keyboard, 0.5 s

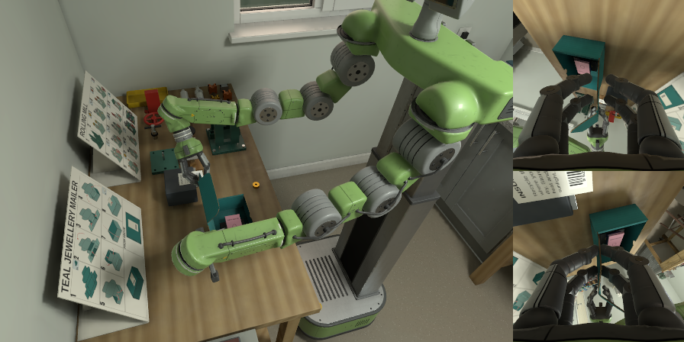R -157 884 790, 35 79 -50, 93 -26 24, 0, tips 18 -5 146, 18 8 146, -18 6 146, -18 -7 146. L -95 867 539, 6 79 61, -94 25 -24, 19, tips 18 17 147, 18 -17 147, -18 -17 146, -18 17 147. Base. Camera 1893, 3 72 69, 100 -4 0

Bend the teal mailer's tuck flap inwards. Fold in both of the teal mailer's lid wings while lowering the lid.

L> f13 w11 x16 thumb 0 -9 0 index 0 10 0 middle 0 8 0 ring 0 -8 0
